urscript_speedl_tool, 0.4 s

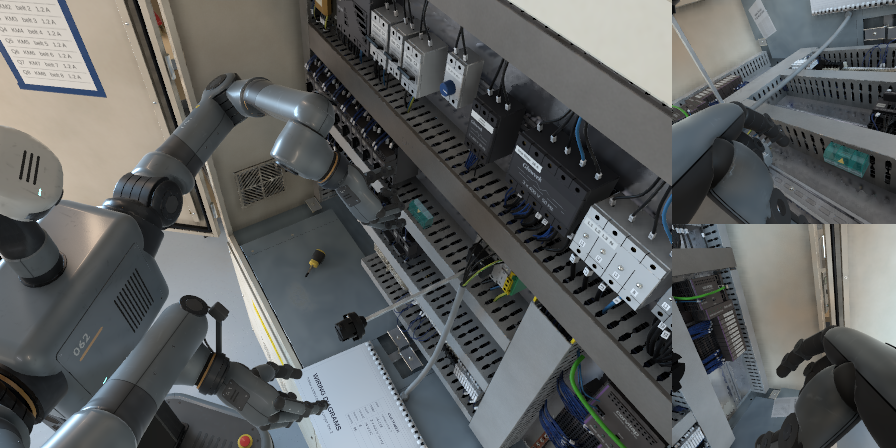R -66 818 331, 71 64 30, 51 -17 -85, 40, tips 16 8 123, 27 85 125, 6 44 75, -13 41 67. L 95 718 659, 78 36 51, -27 -54 80, 55, tips 16 3 124, 28 -95 125, 6 -44 75, -13 -40 67. Camera 1974, -2 77 64, 100 2 0

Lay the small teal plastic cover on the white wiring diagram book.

speedl(in_tool([0.000, 0.000, 0.000, 0.00, 0.00, 0.00]), a=5) # right
rq_move(148) # right
set_thumb([0.000, 0.000, 0.000]) # right
set_index([0.000, 0.000, 0.000]) # right
set_middle([0.000, 0.000, 0.000]) # right
set_ring([0.000, 0.000, 0.000]) # right
speedl(in_tool([0.047, -0.026, 0.040, 0.09, 0.39, -0.95]), a=5) # left
rq_move(108) # left
set_thumb([0.000, 0.000, 0.000]) # left
set_index([0.000, 0.000, 0.000]) # left
set_middle([0.000, 0.000, 0.000]) # left
set_ring([0.000, 0.000, 0.000]) # left
